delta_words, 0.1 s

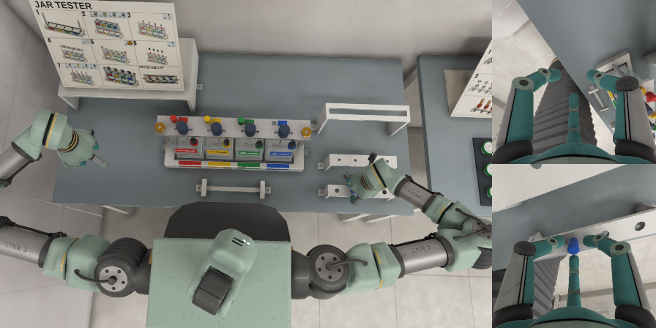R 379 1205 207, 0 100 -1, 67 -1 -74, 34, tips 0 -25 146, 22 12 146, -22 13 147. L -429 982 263, 1 100 0, 4 0 100, 47, tips 0 31 147, 27 -16 147, -27 -16 147. Base. Camera 1283, 0 97 24, 100 0 0

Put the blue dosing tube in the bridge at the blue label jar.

R right 1 down 1 tipaway 0 open 1t500500500i500500500m499500500 L right 0 tipaway 0 open 1i500500500m500500500 B500500500
